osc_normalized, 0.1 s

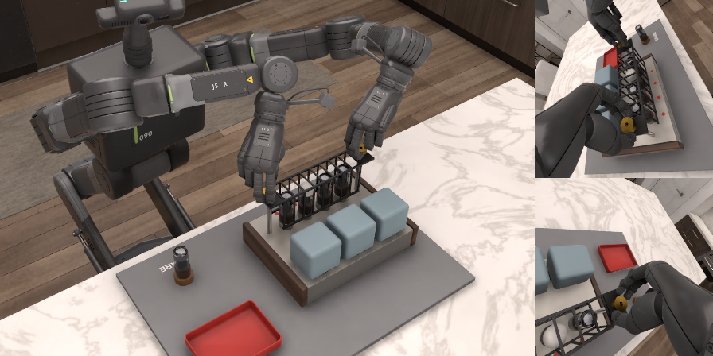R 529 -12 188, 0 0 -100, 56 -83 0, 24, tips 15 27 125, 24 67 125, 7 66 125, -10 41 66, -21 39 59. L 553 218 188, -1 -1 -100, -18 98 -1, 23, tips 15 -28 125, 24 -64 126, 6 -66 125, -10 -40 66, -21 -38 60. Base. Camera 1252 -612 1076, -57 47 -67, 64 77 -1

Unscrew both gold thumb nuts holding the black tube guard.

[0.006, 0.002, 0.003, -0.001, -0.002, -0.019, 0.56, -0.002, -0.017, 0.001, 0.000, -0.010, 0.000, 0.000, -0.012, 0.000, 0.000, 0.000, 0.000, 0.000, 0.000, 0.000, -0.001, -0.005, 0.000, 0.005, -0.008, -0.010, 0.62, 0.001, 0.033, 0.001, 0.000, 0.000, 0.000, 0.000, 0.009, 0.006, 0.000, 0.000, 0.000, 0.000, 0.000, 0.000, 0.000, 0.000, 0.000]
